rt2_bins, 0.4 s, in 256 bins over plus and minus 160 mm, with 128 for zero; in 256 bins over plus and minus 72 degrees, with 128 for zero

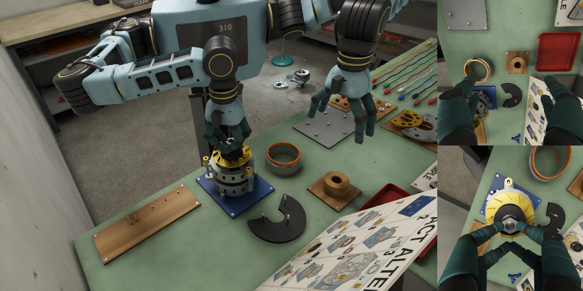R 402 -8 168, 0 0 -100, 52 85 0, 16, tips 19 -16 129, 19 16 130, -19 4 126, -19 -4 126. L 433 244 219, 0 0 -100, 87 48 0, 108, tips 19 62 131, 19 -62 132, -19 -62 132, -19 62 131. Base. Camera 917 -51 611, -76 3 -65, 11 99 -9

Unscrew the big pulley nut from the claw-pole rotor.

0 128 128 128 128 128 131 252 128 128 128 128 128 128 128 128 128 128 128 128 128 128 128 128 128 128 7 128 128 128 128 128 128 128 128 128 128 128 128 128 128 128
